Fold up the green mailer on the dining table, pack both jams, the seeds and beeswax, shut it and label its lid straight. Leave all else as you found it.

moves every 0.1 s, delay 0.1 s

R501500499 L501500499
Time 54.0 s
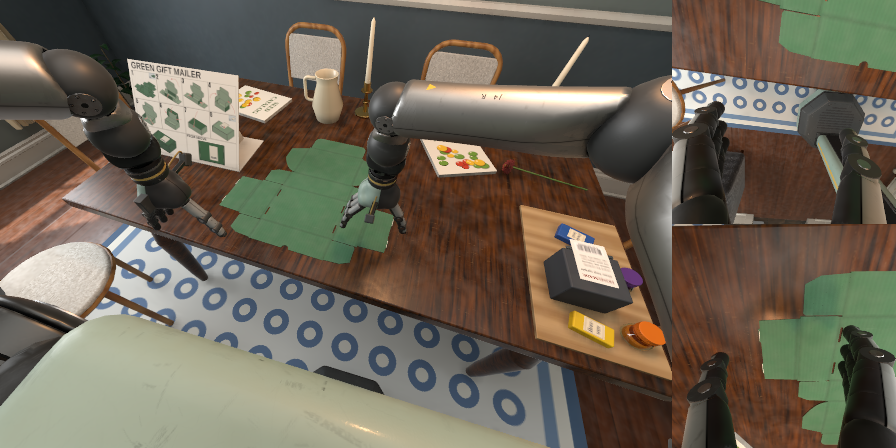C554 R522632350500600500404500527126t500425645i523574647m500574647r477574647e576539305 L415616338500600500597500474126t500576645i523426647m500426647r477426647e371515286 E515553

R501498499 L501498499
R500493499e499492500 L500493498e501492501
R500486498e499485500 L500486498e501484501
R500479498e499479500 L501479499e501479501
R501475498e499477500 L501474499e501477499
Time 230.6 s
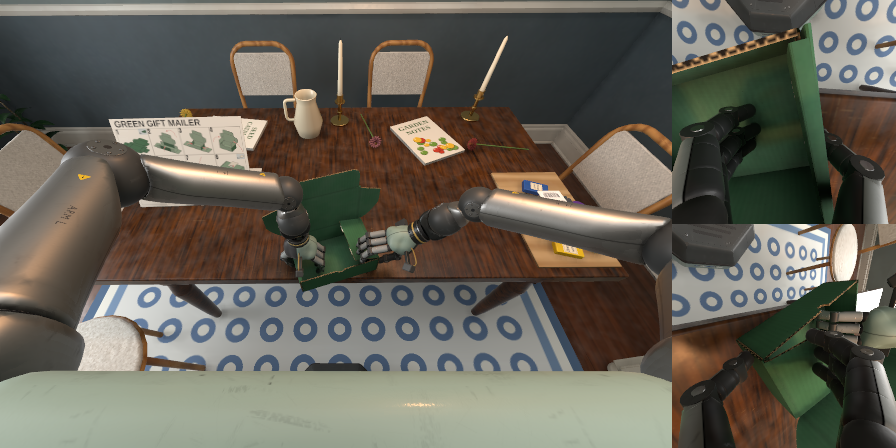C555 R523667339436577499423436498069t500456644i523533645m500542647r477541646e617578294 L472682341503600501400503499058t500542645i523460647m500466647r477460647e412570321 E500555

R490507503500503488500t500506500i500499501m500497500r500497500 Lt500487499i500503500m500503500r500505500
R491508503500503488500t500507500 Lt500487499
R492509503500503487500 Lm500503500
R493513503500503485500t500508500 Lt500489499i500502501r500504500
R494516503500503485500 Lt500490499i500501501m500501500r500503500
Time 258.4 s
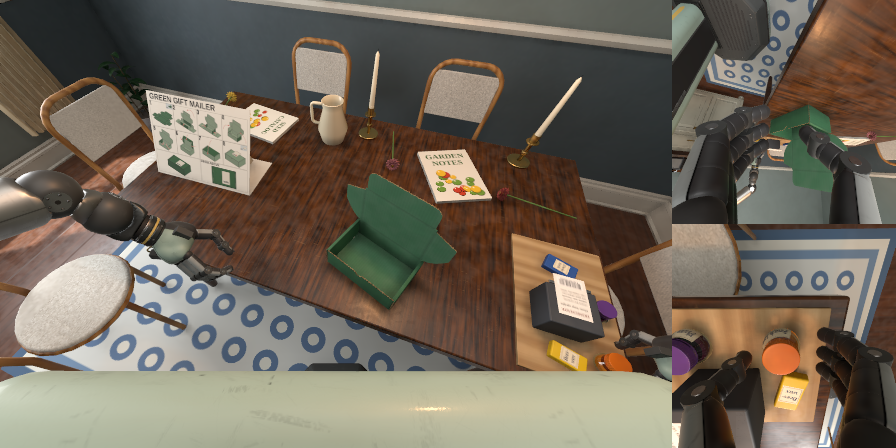C556 R667672268500600500472500404075t500453645i523546647m500546647r477546647e640555216 L430639322564576499501500600033t500527645i523476646m500475647r477475647e353555259 E500555

R499504499
hold
Rt500502500i500498500m500499500r500499500
Rt500505500i500495500m500495500r500495500
Rt500509500i500492500m500492500r500492500
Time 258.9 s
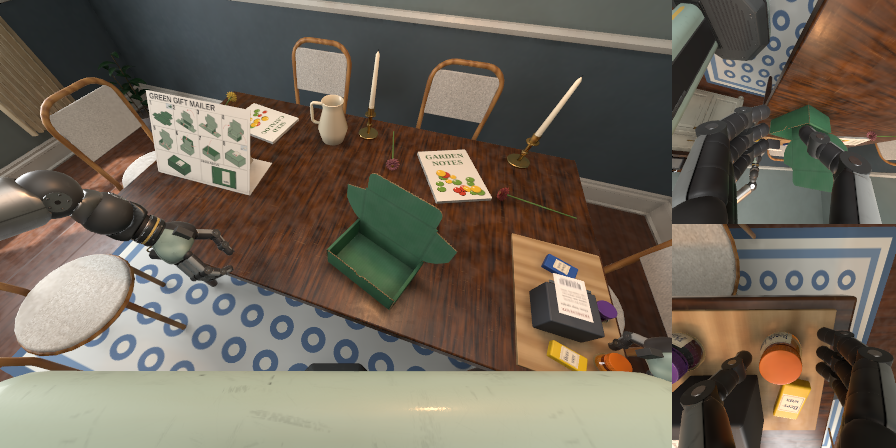C556 R667675268500600500472500404075t500453645i523546647m500546647r477546647e640556218 L430639322564576499501500600033t500527645i523476646m500475647r477475647e353555259 E500555

Rt500511500i500489500m500489500r500489500
Rt500511500i500488500m500488500r500488500
Rt500512500i500488500m500488500r500488500
Rt500512500i500488500m500488500r500488500
Rt500501500i500500499m500500499r500500499
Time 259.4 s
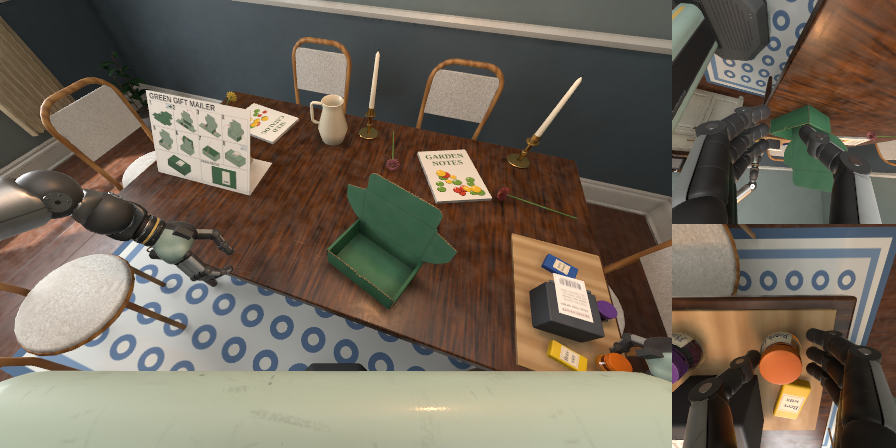C556 R667675268500600500472500404049t500465645i523532647m500532647r477532647e640556218 L430639322564576499501500600033t500527645i523476646m500475647r477475647e353555259 E500555

Rt500504499i500499499m500499499r500498499
Rt500508498i500498499m500496499r500498499
R499497499t500515496i500492499m500491499r500492499
R499480499t500515496i500492499r500492499
R499461499m500490498
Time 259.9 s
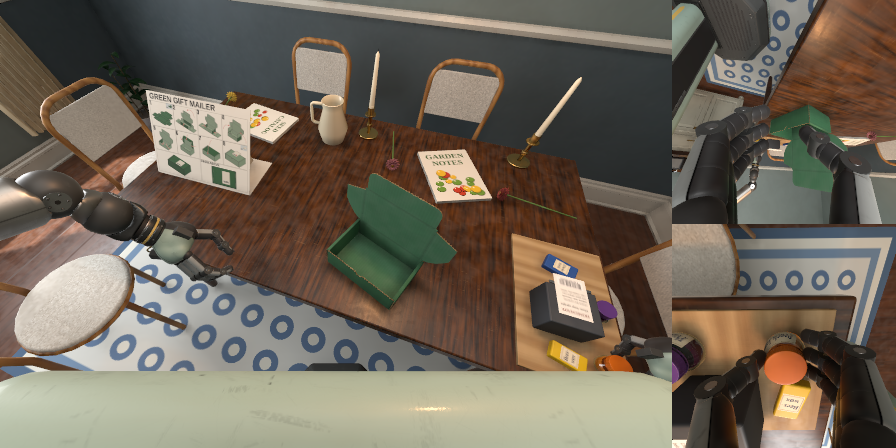C556 R667675268500600500472500404039t500472645i523526646m500529647r477527646e640555217 L430639322564576499501500600033t500527645i523476646m500475647r477475647e353555259 E500555

R499452499t500511497i500496499m500489497r500491498e494493478
R499454499t500512496i500497499m500488497r500489497e494495482
R500472500t500512497
R500491500
hold
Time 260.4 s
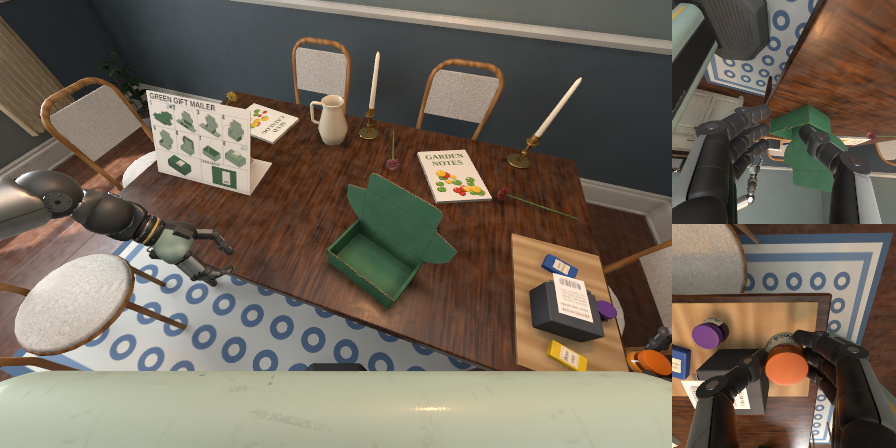C555 R668654268500600500472500404037t500474644i523519645m500528647r477527646e638552208 L430639322565576499501500600033t500527645i523476646m500475647r477475647e354555260 E500555

hold
hold
hold
hold
R498500499
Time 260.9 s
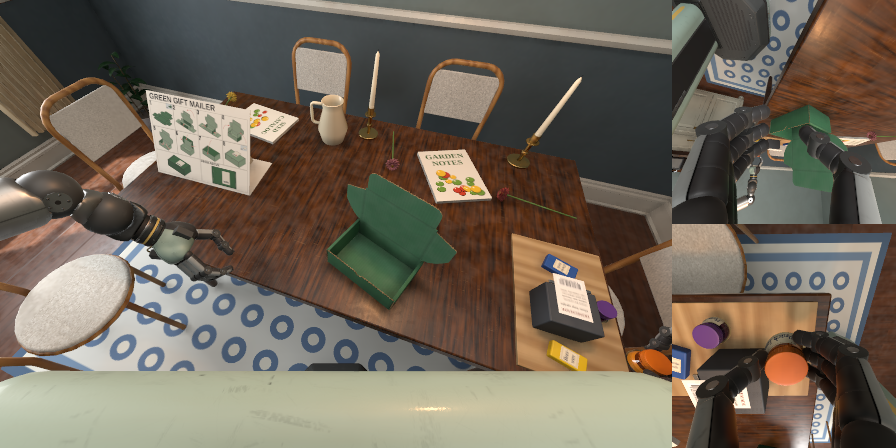C556 R667654268500600500472500404037t500473644i523518644m500528647r477526646e638552208 L430639322564576499501500600033t500527645i523476646m500475647r477475647e353555259 E500555

hold
hold
hold
R487492503500502500500
R472486507500503500500e498490495
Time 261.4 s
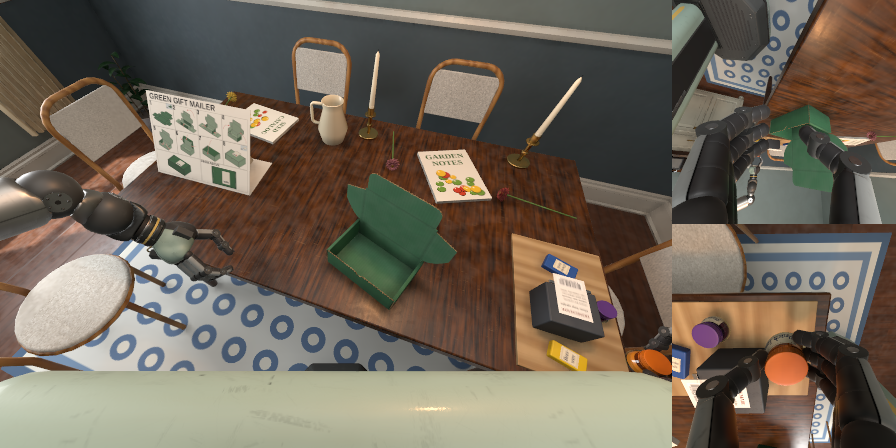C556 R666654268500600500472500404037t500473644i523518644m500528647r477526646e638552208 L430639322564576499501500600033t500527645i523476646m500475647r477475647e353555259 E500555

R460490510500504500500
R452497511500505500500
R451501513500506500500
R451502513500506500500e504494509
R451502513500505501500e505497514
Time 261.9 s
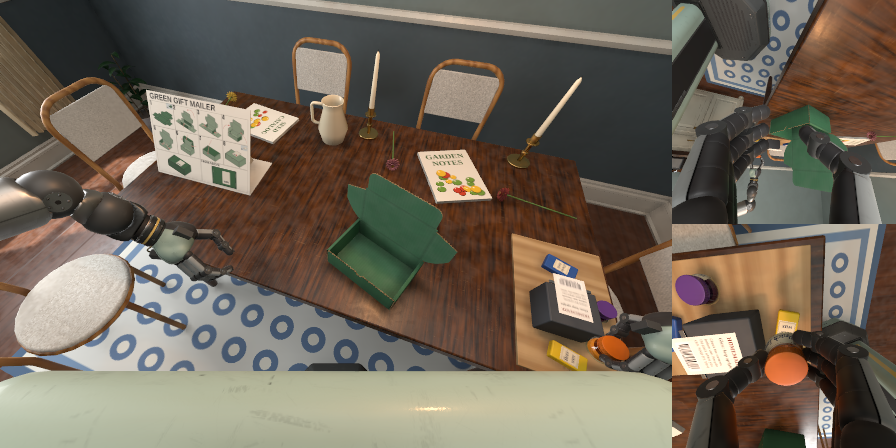C556 R643650275501600500463500407037t500473644i523518644m500528647r477526646e638550208 L430639322564576499501500600033t500527645i523476646m500475647r477475647e353555259 E500555

R449501514501506501500
R451501513501506500500
R451501512500505501500
R451502513500505501500
R451502514500506500500
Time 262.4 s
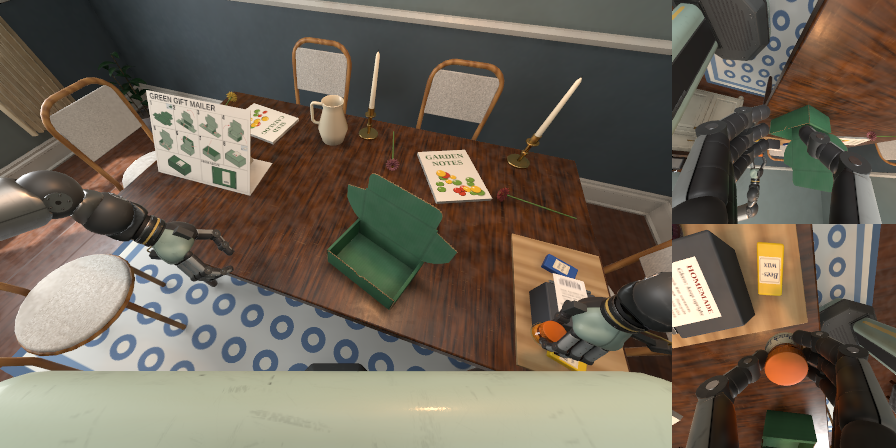C556 R616651282500600500454500411037t500473644i523518644m500528647r477526646e641550219 L430639322564576499501500600033t500527645i523476646m500475647r477475647e353555259 E500555

R451501515500506501500
R451501515500506501500
R451502514500506501500
R450502513500505501500
R452501512500505500500e488512563
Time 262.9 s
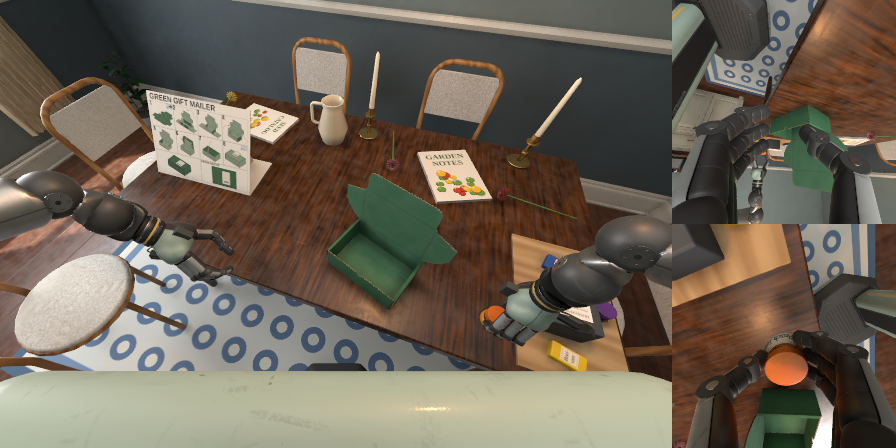C556 R589652291500600500444500417037t500473644i523518644m500528647r477526646e643556245 L430639321564576499501500600033t500527645i523476646m500475647r477475647e353555259 E500555

R451501513500506500500e481508568
R450501513500506500500e475501570
R451502512500505501500e466493568
R454501516500504501500e460485564
R456501520500503500500e458484559
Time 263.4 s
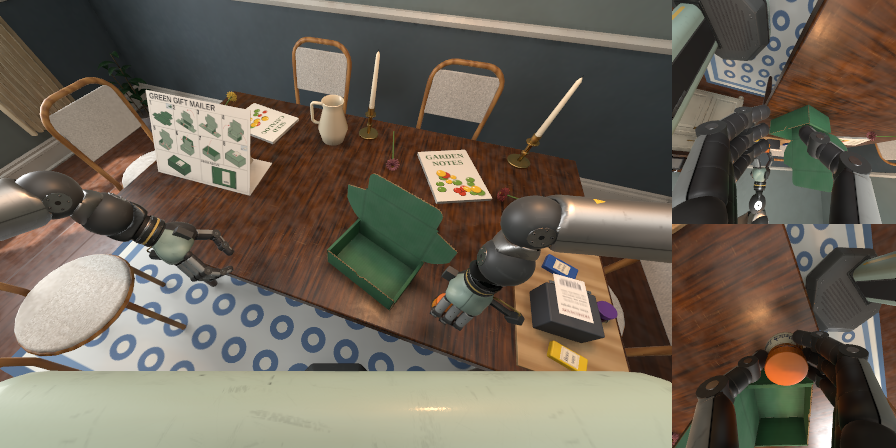C556 R562652298500600500436500423037t500473644i523518644m500528647r477526646e631558281 L430639321564576499501500600033t500527645i523476646m500475647r477475647e354554259 E500555

R459501526500502500500e456484550
R461501530500501501500e458484540
R463502533e459491533
R464501533i500499500m500488497r500490498
R464501533
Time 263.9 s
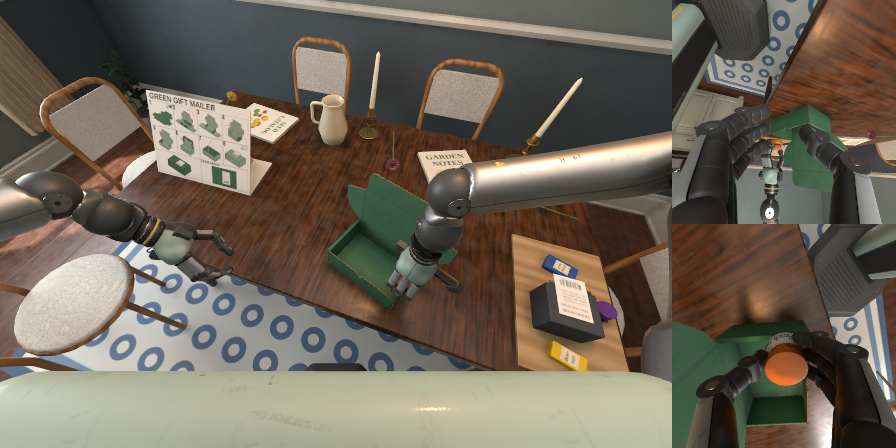C556 R540653315500600500434500425037t500473644i523518644m500528647r477526646e608551308 L430639321565576499501500600033t500527645i523476646m500475647r477475647e354555258 E500555

R464501534
R465502535
R465503537
R471506538
R479511537e469504511
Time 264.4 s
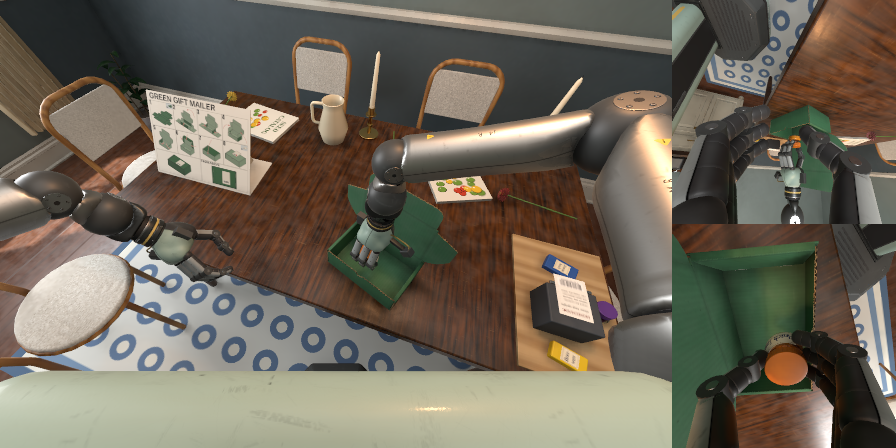C556 R520654335500600500434500425037t500473644i523518644m500528646r477526646e587553319 L430639321565576499501500600033t500527645i523476646m500475647r477475647e354555258 E500555

R487522531e473508508
R493531523e481519504
R499535513e489527501
R502534504
R502530500
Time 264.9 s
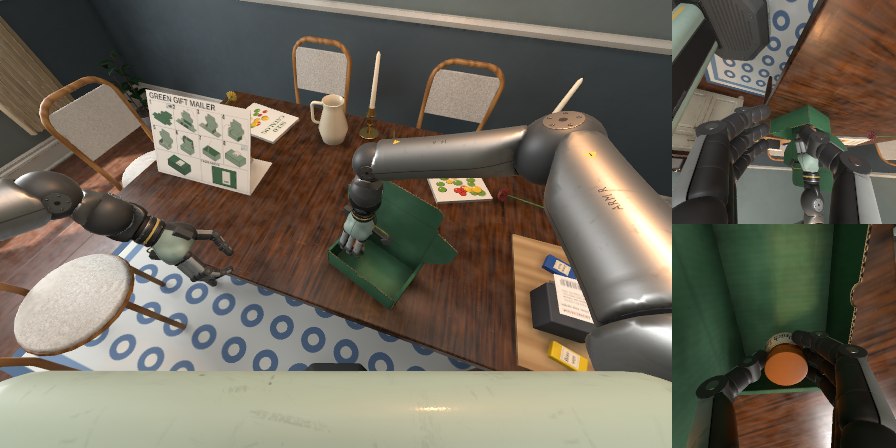C556 R515669348500600499434500425037t500473645i523518644m500528646r477526646e574561322 L430639321565576499501500600033t500527645i523476646m500475647r477475647e354555258 E500555

R502521499
R501510499
R501504498
hold
hold
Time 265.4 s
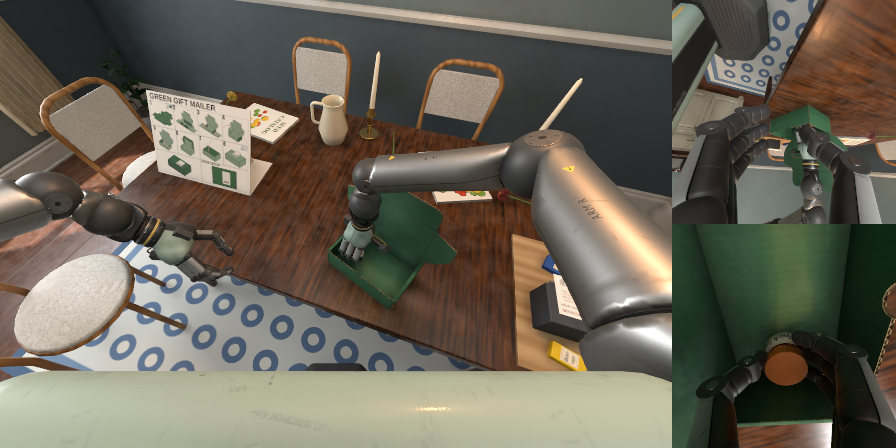C556 R515677348500600500434500425037t500473645i523518644m500528646r477526646e573567322 L430639321565576499501500600033t500527645i523476646m500475647r477475647e354555258 E500555

hold
hold
R502500500
R503499500
hold
R501500499
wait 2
Rt500506499m500494499r500495499
Rt500499500m500499500r500499500
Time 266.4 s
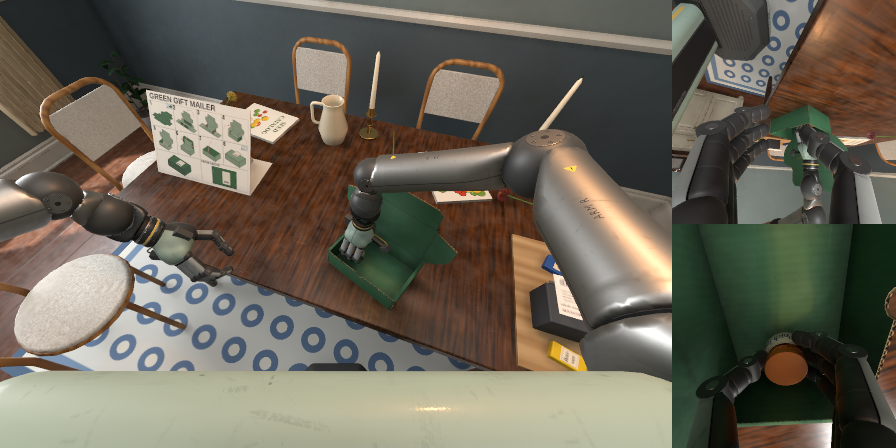C556 R516677349500600500434500425037t500473645i523518644m500528646r477526646e573567322 L430639321565576499501500600033t500527645i523476646m500475647r477475647e354555258 E500555

Ri500501500m500501500r500501500
hold
Rt500500499i500502500m500501500r500501500
Ri500502500m500501500r500501500
Rt500496500i500506501m500505500r500505500
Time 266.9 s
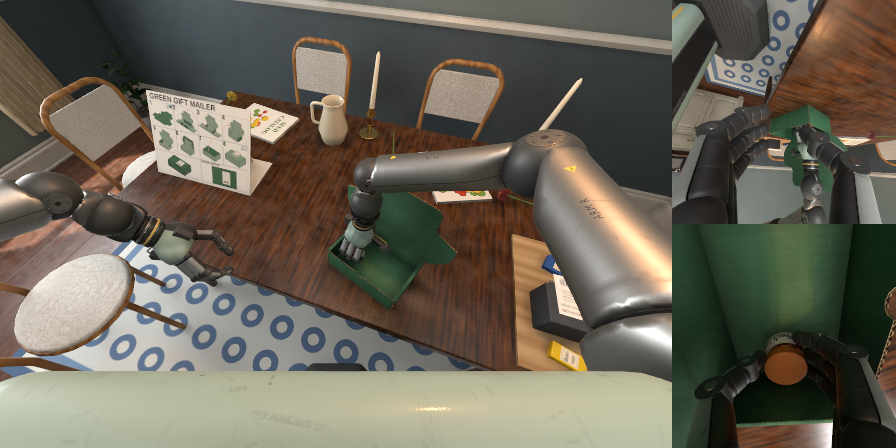C556 R516677348500600500434500425041t500471645i523518644m500529647r477528647e573567322 L430639321565576499501500600033t500527645i523476646m500475647r477475647e354555258 E500555

Rt500491500i500514502m500510500r500510500
Rt500487501i500518502m500513500r500513500
Rt500491500r500508500
Ri500509500m500503500r500503500
Rt500498500i500504500m500498500
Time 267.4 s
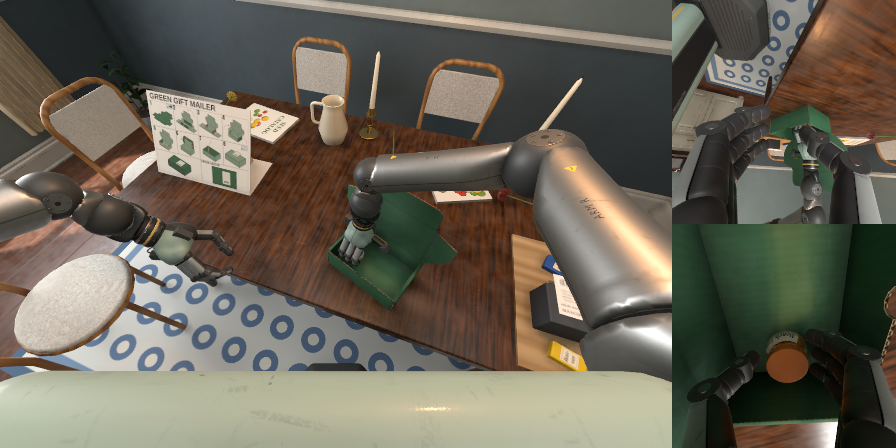C556 R516677349500600500434500425062t500461645i523535646m500541647r477539647e573567322 L430639321565576499501500600033t500527645i523476646m500475647r477475647e354555258 E500555

hold
hold
R501500499i500501500
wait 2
R501500499
R500487498
R498466495
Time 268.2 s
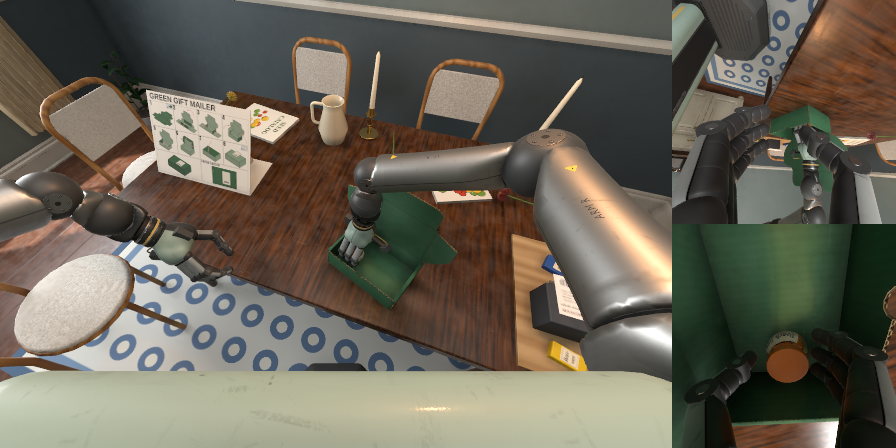C556 R516676349500600500434500425062t500459645i523539646m500539647r477539647e573567322 L430639321565576499501500600033t500527645i523476646m500475647r477475647e354555258 E500555

R501458486
R507467473
R516478464e523484495
R525489460
R533495457
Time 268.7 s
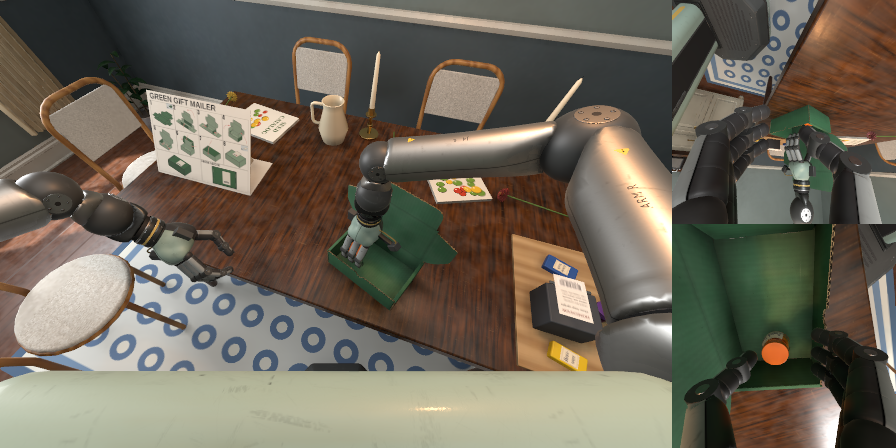C556 R518659338500600501434500425062t500459645i523539646m500539647r477539647e583557321 L430639321565576499501500600033t500527645i523476646m500475647r477475647e354555258 E500555

R538499459
R540501461
R539501462
R539501462
R540501462e538497471
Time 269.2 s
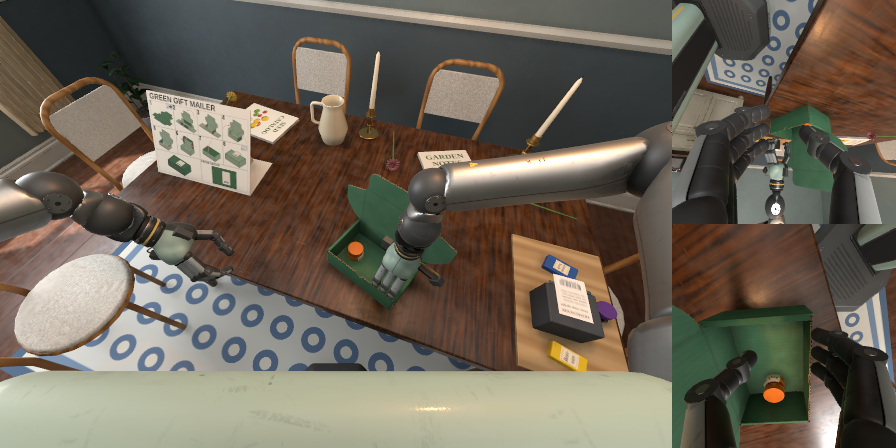C556 R538658316499600501434500425062t500459645i523539646m500539647r477539647e604557310 L430639321565576499501500600033t500527645i523476646m500475647r477475647e354555258 E500555

R542501465t500497500i500504500m500503500r500503500
R544501471500499499500t500493500i500507500m500507500r500507500
R547501480500498499500
R550501489500496500500
R553501495500495500500
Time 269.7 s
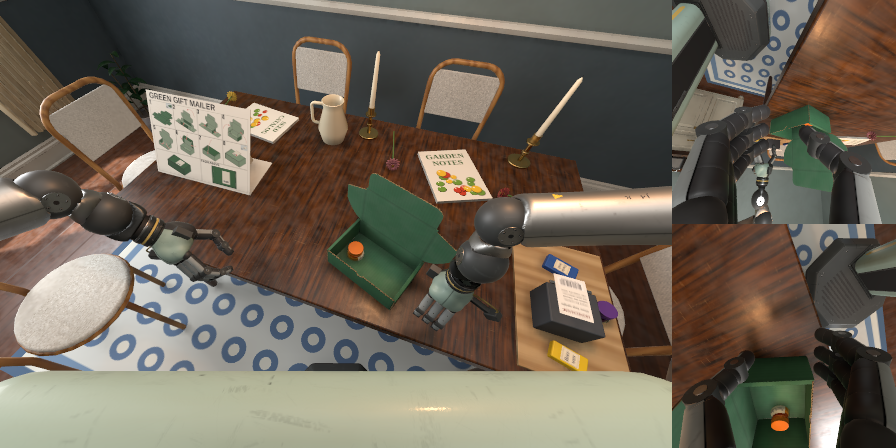C556 R561657300500600501435501424072t500455645i523544646m500544647r477544647e627556289 L430639321565576499501500600033t500527645i523476646m500475647r477475647e354555258 E500555

R555501498500495499500
R555500499500495499500
R554500501500494500500
R554500501500494500500
R554501500500495499500
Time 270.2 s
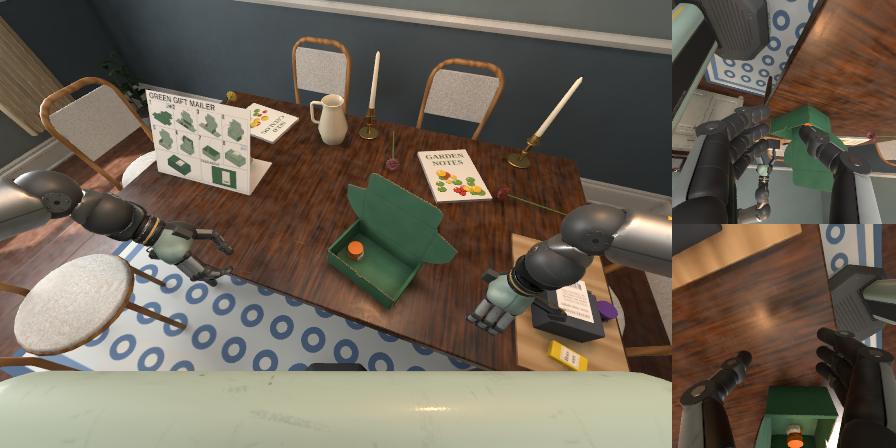C556 R591657299500600500443500418075t500453645i523545646m500546647r477546647e641556255 L430639321565576499501500600033t500527645i523476646m500475647r477475647e353555259 E500555

R554501500500495499500
R555500500500494499500
R554500500500494499500
R555500500500494500500e499503482
R553500500500495500500e499503489
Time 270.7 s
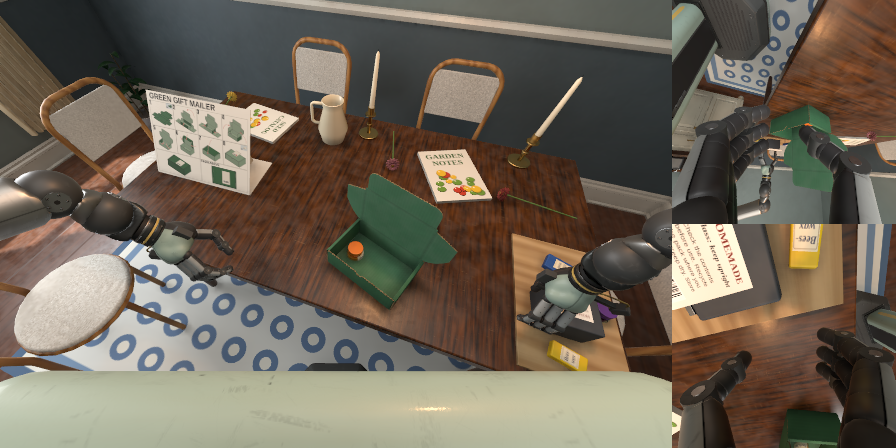C556 R621657299500600500452500412076t500453645i523545646m500546647r477546647e643556236 L430639321565576499501500600033t500527645i523476646m500475647r477475647e353555259 E500555

R554500501500495499500e499503493
R553500501500494499500
R553501500500494499500
R554500500501495499500
R554500500500495499500
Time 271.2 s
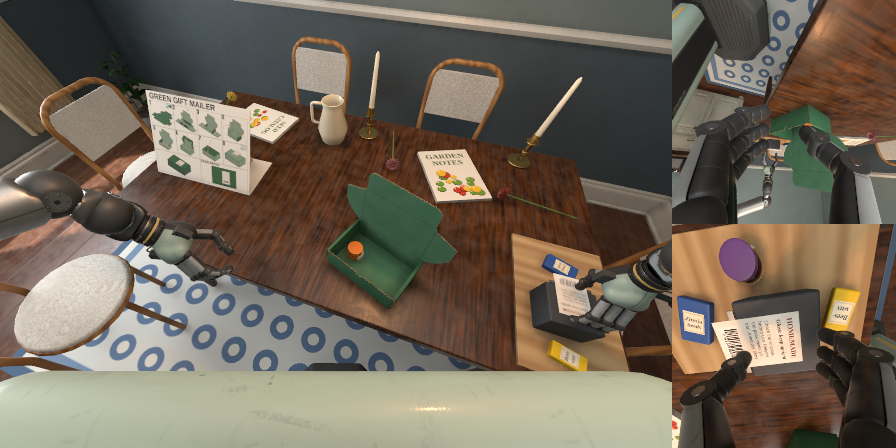C556 R651656300500600500462500407076t500453645i523545646m500546647r477546647e643557233 L430639321564576499501500600033t500527645i523476646m500475647r477475647e353555259 E500555

R553500501500494499500
R553500501500494499500
R540500500500496499500
R518500499
R504499499
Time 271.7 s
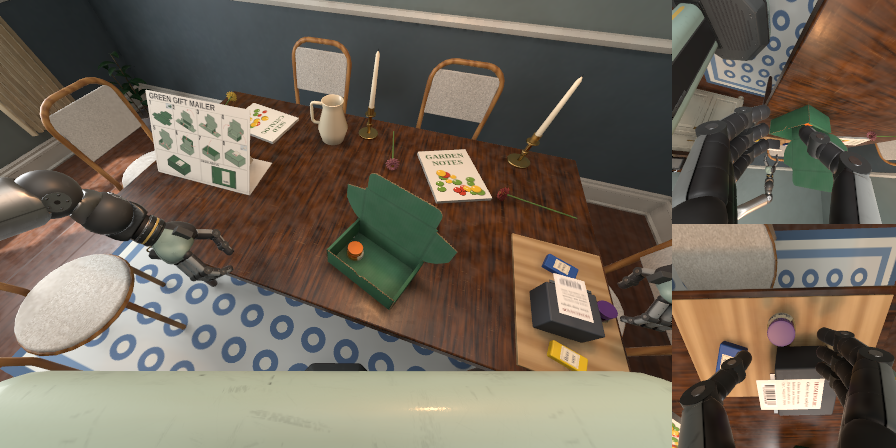C556 R678656300500600500471500404076t500453645i523545646m500546647r477546647e642556243 L430639321564576499501500600033t500527645i523476646m500475647r477475647e353555259 E500555

hold
hold
R499501499
R499504499
R497517498
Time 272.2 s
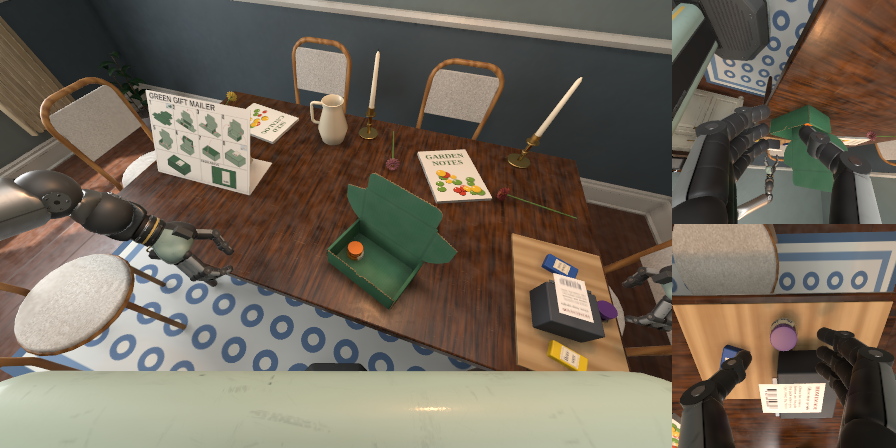C556 R680656300500600500472500404076t500453645i523545646m500546647r477546647e643556244 L430639321564576499501500600033t500527645i523476646m500475647r477475647e353555259 E500555

R496531497
R497535498
R498531499
R499524499501500500500
R499519499
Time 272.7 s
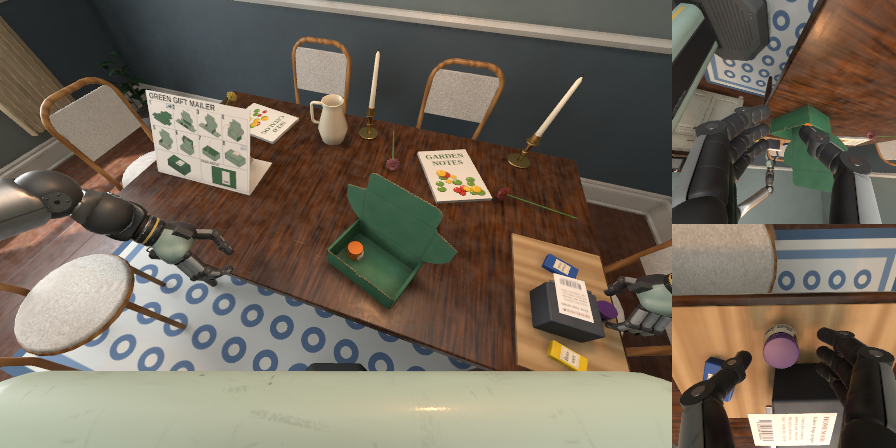C556 R679670300500600499472499404076t500453645i523545646m500546647r477546647e642558249 L430639321564576499501500600033t500527645i523476646m500475647r477475647e353555259 E500555

R499511499
R500504499
hold
Rt500502500i500498500m500499500r500499500
Rt500505500i500494500m500495500r500495500
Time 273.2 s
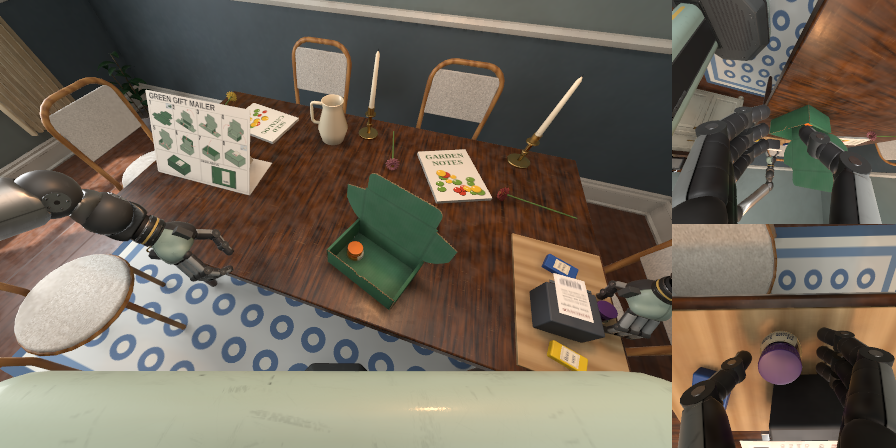C556 R679675300500600500471500404076t500453645i523545646m500546647r477546647e642559251 L430639321564576499501500600033t500527645i523476646m500475647r477475647e353555259 E500555

Rt500509500i500491500m500492500r500492500
R499500499t500511500i500489500m500489500r500489500
Rt500511500i500488500m500488500r500488500
Rt500511500i500488500m500488500r500488500
Rt500512500i500488500m500488500r500488500
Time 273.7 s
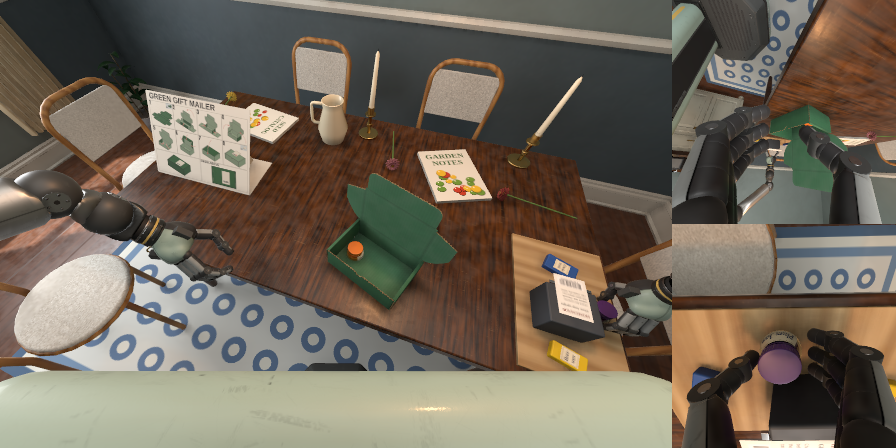C556 R679675300500600500472500404053t500463645i523533646m500534647r477534647e642559251 L430639321564576499501500600033t500527645i523476646m500475647r477475647e353555259 E500555

Rt500501500i500501500m500500499r500500499
Rt500503499i500501500m500501499r500501499
Rt500507497i500500499m500498498r500500499
R499497499t500517495i500491498m500490498r500491498
R499479499
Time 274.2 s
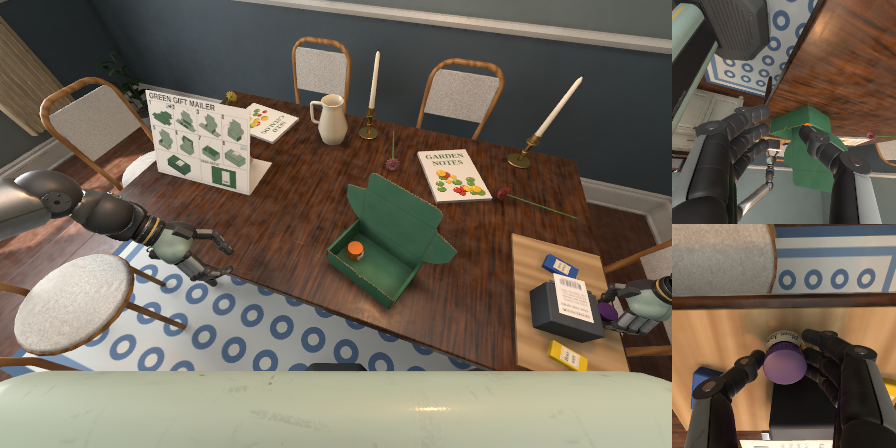C556 R679675299500600500472500404041t500471644i523528646m500529646r477529646e642559251 L430639321564576499501500600033t500527645i523476646m500475647r477475647e353555259 E500555

R500460499t500512497m500489498
R500452498i500496500m500487498r500493499
R499454499t500511498r500492499
R499472499i500498500
R499492499t500512497m500487497
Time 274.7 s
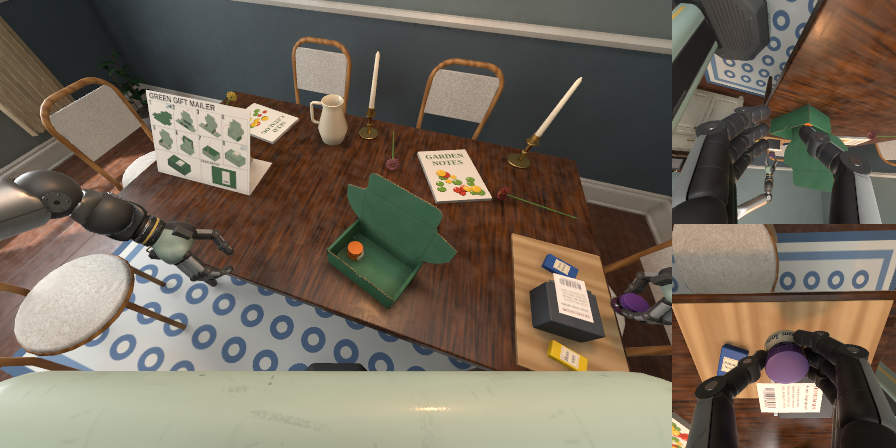C556 R679655300500600501471501404037t500474644i523519645m500529647r477526646e643556242 L430639321564576499501500600033t500527645i523476646m500475647r477475647e353555259 E500555

R500500500
hold
R497498499
R484491498500501500500
R469485499500503500500
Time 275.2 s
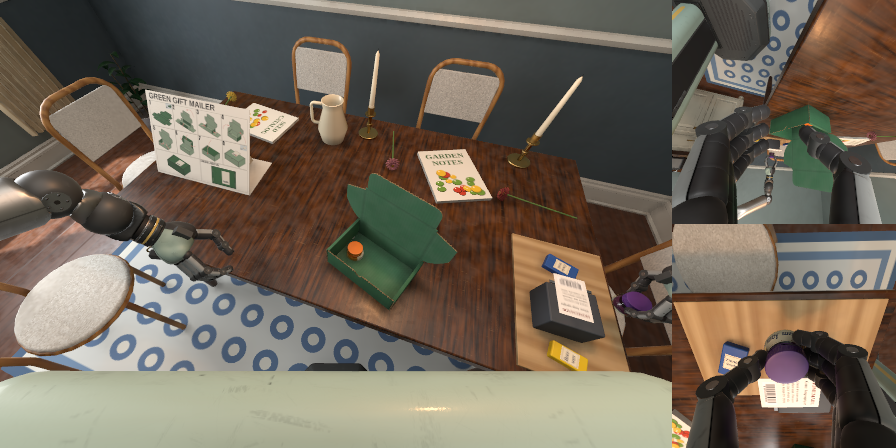C556 R677653299500600500471500404037t500474644i523518645m500529647r477525646e643556241 L429639321564576499501500600033t500527645i523476646m500475647r477475647e353555259 E500555

R456489498500504500500
R449497498500505500500e498504484
R445501499500506501500
R445501500500506501500
R444502498500505501500
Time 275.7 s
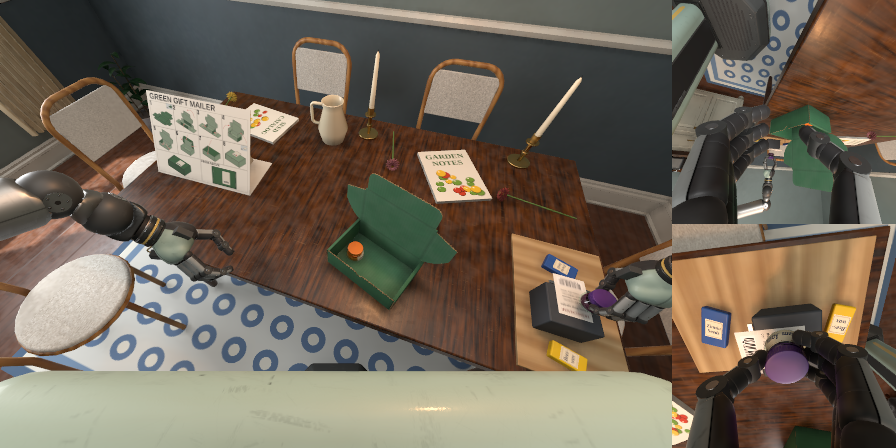C556 R652650300500600500463500407037t500474644i523518645m500529647r477525646e643557232 L430639322564576499501500600033t500527645i523476646m500475647r477475647e353555259 E500555

R445501498500505501500
R444501498500506501500
R444502498500506500500
R446502499500505500500
R445501499500505501500
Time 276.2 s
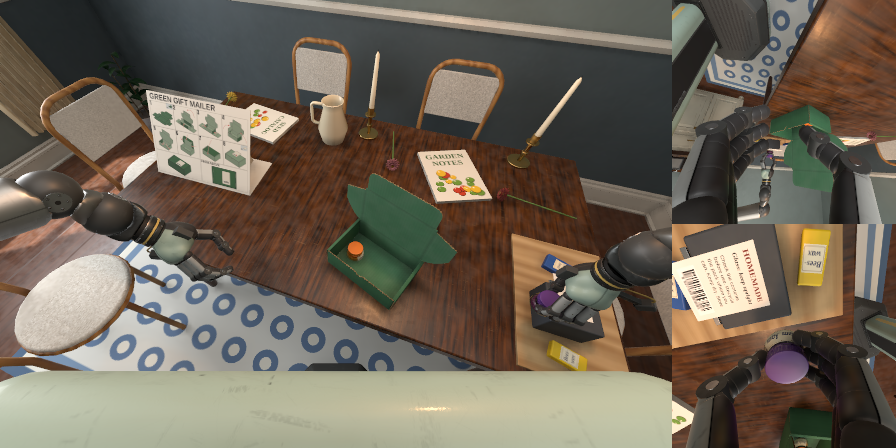C556 R621651299501600500453501412037t500474644i523518645m500529647r477525646e643556233 L430639321564576499501500600033t500527645i523476646m500475647r477475647e353555259 E500555

R446501499500506501500
R446501498500506501500
R444501498500505501500
R445501499500505501500e492497551
R445502499499506501500
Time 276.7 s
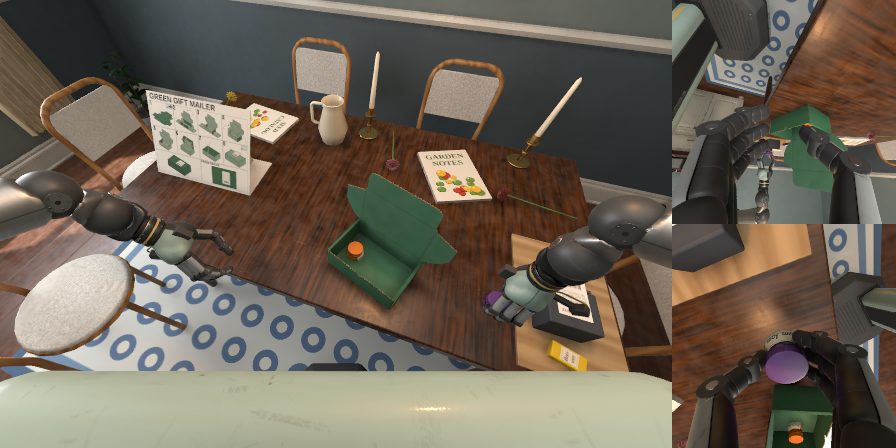C556 R591651299500600500444500417037t500474644i523518645m500529647r477525646e642556251 L430639321564576499501500600033t500527645i523476646m500475647r477475647e353555259 E500555

R446501499500506500500
R446502498500505501500
R446501502500505501500e468499562
R450501508500505500500e462498561
R453502517500503501500e457492554
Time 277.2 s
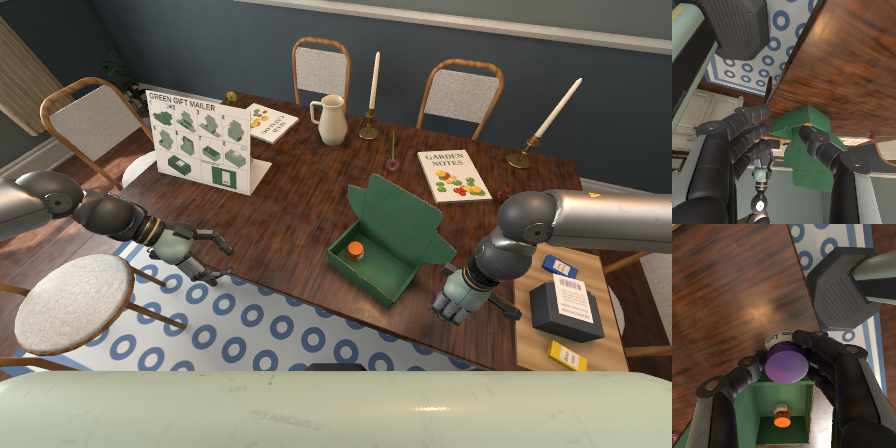C556 R561652300500600500436500423037t500474644i523518645m500529647r477525646e630555284 L430639321564576499501500600033t500527645i523476646m500475647r477475647e353555259 E500555

R457502526499502501500e457489546
R461502533e459492538
R465505537e462498530
R471509540
R486520534
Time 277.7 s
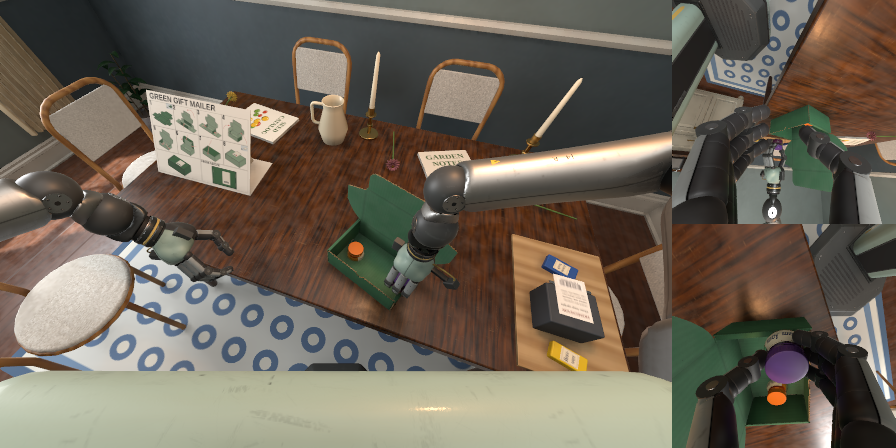C556 R539654317500600499434499425037t500474644i523518645m500529647r477525646e607553309 L430639321565576499501500600033t500527645i523476646m500475647r477475647e354555258 E500555

R501531525
R507538513
R505539504
R502532500
R501523499
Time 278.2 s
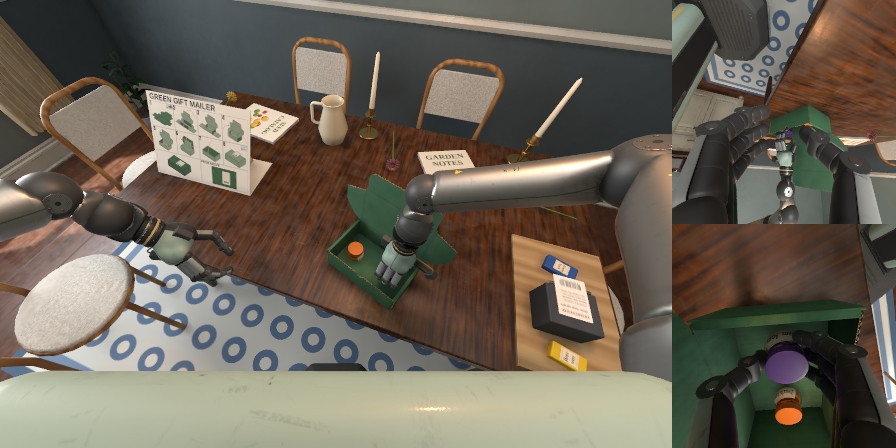C556 R538672327500600499434499425037t500474644i523518645m500529647r477525646e600562312 L430639321564576499501500600033t500527645i523476646m500475647r477475647e354555258 E500555

R501513498501500500500
hold
R501500499
hold
Rt500509498m500490498r500494499
Rt500503500m500496500r500498500
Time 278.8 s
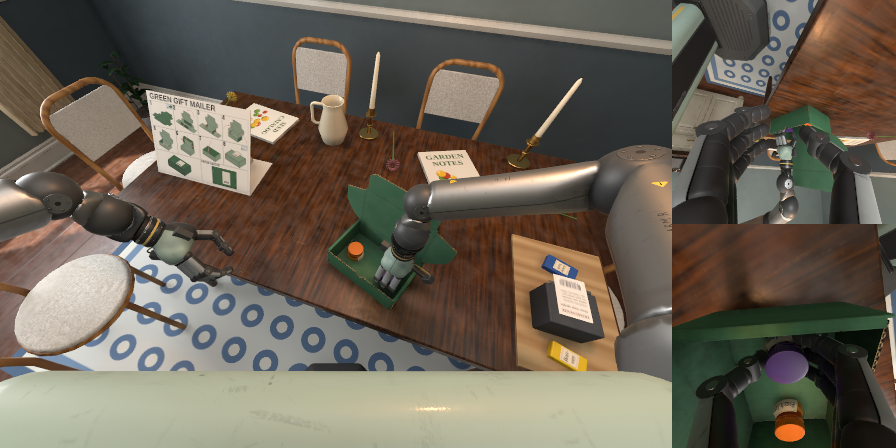C556 R539677327500600500434500425037t500474644i523518645m500529647r477526646e599566312 L430639321565576499501500600033t500527645i523476646m500475647r477475647e354555258 E500555

Rt500499500m500501500r500501500
Ri500501500
Rt500499499i500502500
Rm500501500r500501500
Rt500497500i500504500m500503500r500503500
Rt500493500i500510501m500507500r500508500
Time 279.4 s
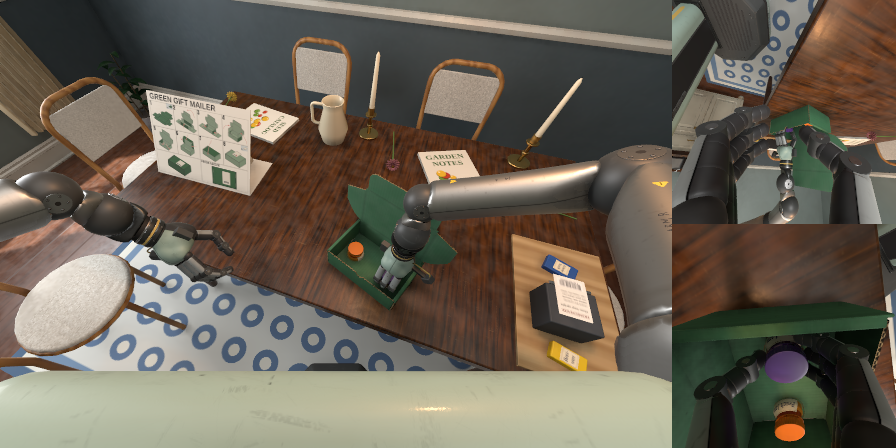C556 R539677327500600500434500425042t500471644i523520645m500530647r477527646e600566312 L430639321565576499501500600033t500527645i523476646m500475647r477475647e354555258 E500555

Rt500488500i500516501m500511499r500512500
Ri500516501m500513499r500510500
Ri500511501m500507499r500506500
Rt500497501m500501500r500502500
Rm500496500
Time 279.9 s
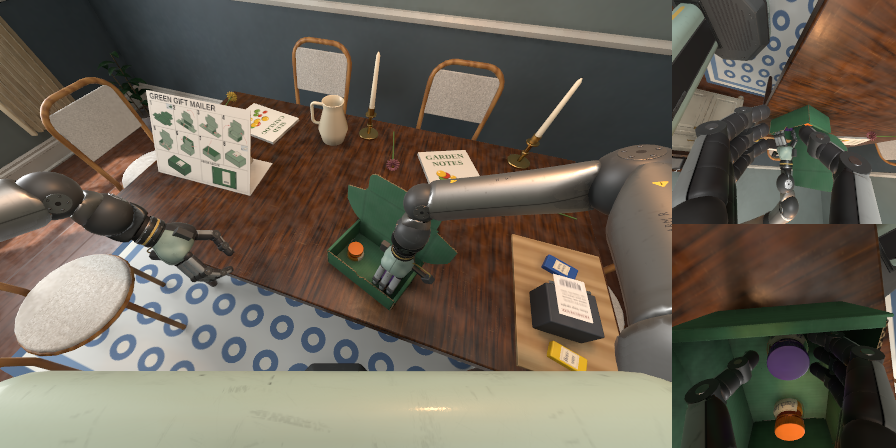C556 R539677327500600500434500425065t500461644i523536646m500543646r477539647e600566312 L430639321565576499501500600033t500527645i523476646m500475647r477475647e354555258 E500555

Ri500501500
Ri500501500
R501500499
hold
hold
R500497499
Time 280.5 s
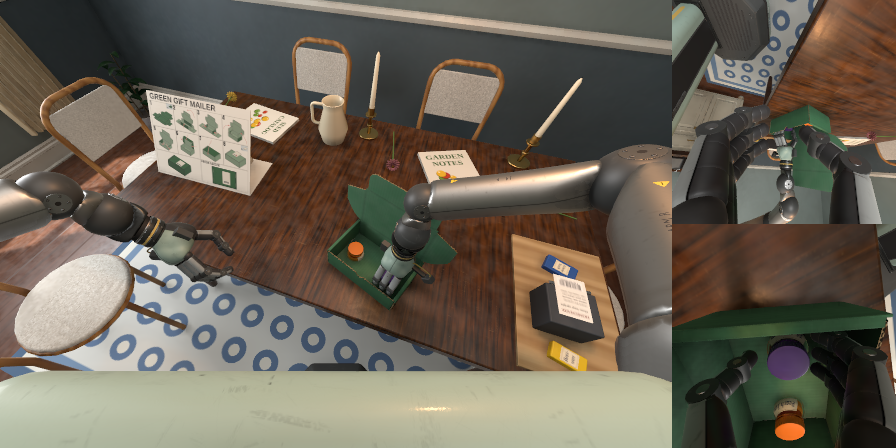C556 R539676327500600500434500425063t500459645i523539647m500540646r477539647e600566312 L430639321565576499501500600033t500527645i523476646m500475647r477475647e354555258 E500555

R500479499
R500462498
R498460490
R497469479
R508482470
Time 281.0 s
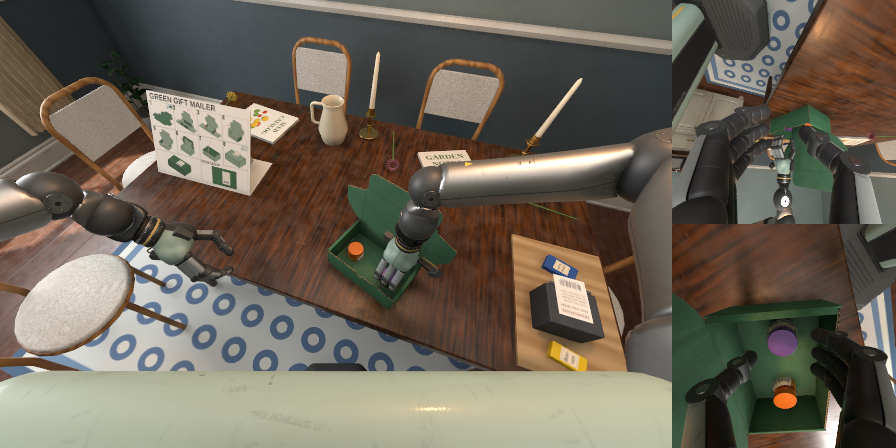C556 R538661324500600500434500425063t500459645i523539647m500540646r477539647e602559311 L430639321565576499501500600033t500527645i523476646m500475647r477475647e354555258 E500555

R521492464
R529498464
R531501468
R528502475500502500500
R525501481500505500500t500498499i500502500m500501500r500502500
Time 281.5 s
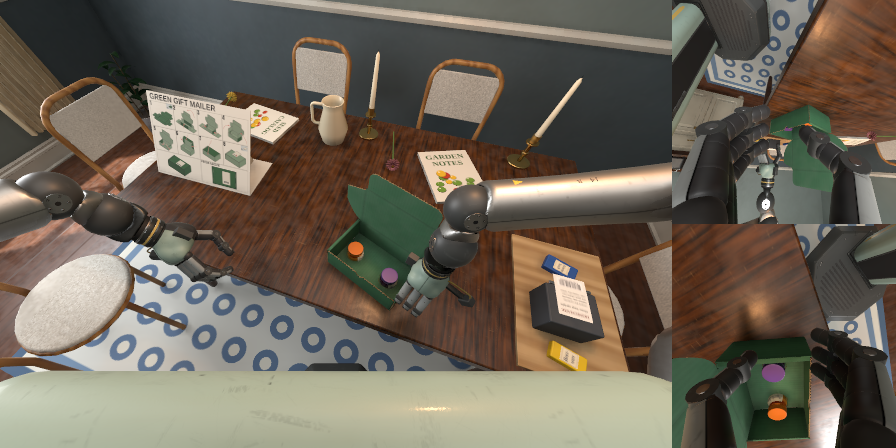C556 R550658306500600500434500425063t500459645i523539647m500540646r477539647e615557302 L430639321565576499501500600033t500527645i523476646m500475647r477475647e354555259 E500555

R524501488500508500500t500495499i500506500m500505500r500505500
R525501492500510500500t500494500i500506500r500506500e519495476
R527501496499513500500t500495500
R527501501499516500500
R527501504500519500500
